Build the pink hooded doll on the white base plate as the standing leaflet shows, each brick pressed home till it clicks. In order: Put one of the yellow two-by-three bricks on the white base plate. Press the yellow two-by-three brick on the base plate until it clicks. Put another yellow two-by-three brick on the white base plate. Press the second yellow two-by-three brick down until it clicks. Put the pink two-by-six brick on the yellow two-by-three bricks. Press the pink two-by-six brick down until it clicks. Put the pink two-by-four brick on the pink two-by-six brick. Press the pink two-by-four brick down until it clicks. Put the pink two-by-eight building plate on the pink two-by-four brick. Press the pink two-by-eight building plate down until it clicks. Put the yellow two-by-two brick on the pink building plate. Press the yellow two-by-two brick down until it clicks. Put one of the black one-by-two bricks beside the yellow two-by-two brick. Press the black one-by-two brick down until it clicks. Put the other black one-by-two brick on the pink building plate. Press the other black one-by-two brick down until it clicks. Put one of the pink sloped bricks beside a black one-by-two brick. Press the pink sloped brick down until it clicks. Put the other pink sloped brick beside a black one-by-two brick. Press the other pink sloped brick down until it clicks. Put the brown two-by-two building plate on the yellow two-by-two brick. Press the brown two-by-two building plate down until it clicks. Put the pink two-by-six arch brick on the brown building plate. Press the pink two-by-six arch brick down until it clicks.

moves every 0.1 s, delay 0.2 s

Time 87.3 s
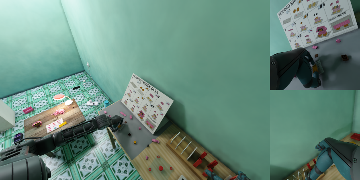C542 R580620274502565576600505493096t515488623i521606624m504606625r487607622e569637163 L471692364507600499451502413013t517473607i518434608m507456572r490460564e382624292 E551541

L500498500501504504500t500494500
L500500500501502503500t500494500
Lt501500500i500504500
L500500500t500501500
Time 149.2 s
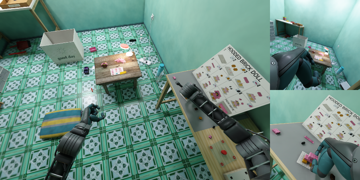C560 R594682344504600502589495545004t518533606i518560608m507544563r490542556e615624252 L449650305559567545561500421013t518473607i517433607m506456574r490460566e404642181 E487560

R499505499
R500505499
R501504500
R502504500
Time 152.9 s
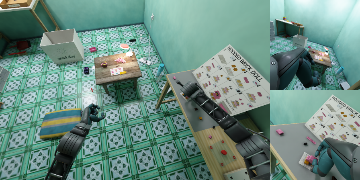C560 R594682346500600500586500550002t517534606i518558608m507543574r490540566e615623253 L449650305559567545561500421013t518473607i517433607m506456574r490460566e404642181 E487560

R499507499t501500499i501498499
R499508497t500501500i500499500
R498510496i500498500
R497513495t500503499i500496499m500500497r500500497
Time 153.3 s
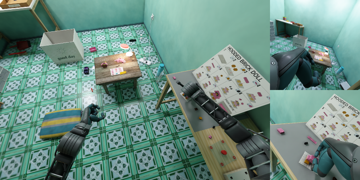C560 R594684346500600501586500551000t518536605i519557606m507544574r490540566e615624252 L449650305559567545561500421013t518473607i517433607m506456574r490460566e404642181 E487560

R497516493t501505498i501495498
R497518492m500500497r500500497
R496520491t501502501i500497501m500500497r500500497
R495522490498500501500t501498503i500500503m500500497r500500497
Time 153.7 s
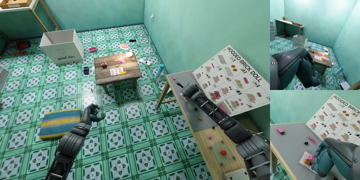C560 R597683344500600502585499553000t517540601i520554603m507544571r490540563e620622250 L454647300558567547563500422013t518473607i517433607m506456574r490460566e411640175 E487560

R494525488
R494527487i499501504m500500497r500501498
R494527487
hold
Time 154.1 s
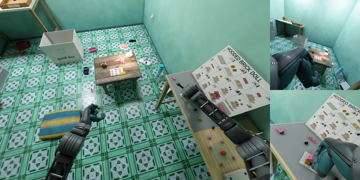C560 R597683344499600503585499552000t517540599i520554601m507544568r490540560e620623249 L454648300558567547563500422013t518473607i517433607m506456574r490460566e411640174 E487560

Rm500500501r500501500
hold
Rr500500501
R494527487
R493529486
R493530486
R493531485i499500506
hold
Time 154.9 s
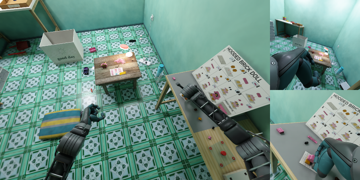C560 R597683344499600503585499552000t517540598i520554600m507544567r490541560e620623249 L454647300558567547563500422013t518473607i517433607m506456574r490460566e411640174 E487560

Rt500497507
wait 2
R494526487
R494521488e498501501
R495516490
R496512492
R496508493
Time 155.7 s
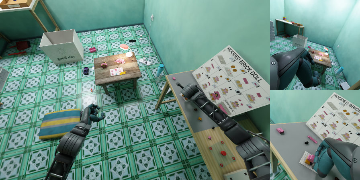C560 R597683344499600502585500553000t517541600i520554602m507544567r490541560e621622250 L454647300558567547563500422013t518473607i517433607m506456574r490460566e411640174 E487560

R496504495
R497500497t501498502
R498496498t501500501i500499502
R500495500t501499500i500501501m499500501r500500501
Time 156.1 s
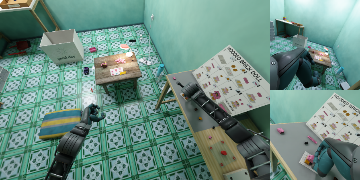C560 R594684346499600501586500551000t517539604i519554605m507544568r490541560e615623252 L449649305559567545561500421013t518473607i517433607m506456574r490460566e403642181 E487560

R501494501t500495501i499506501m499501503r500499504
R500494501t499488503i498514501m500501504r500499505
R500495500t499488503m500501504r500499505
R500496500
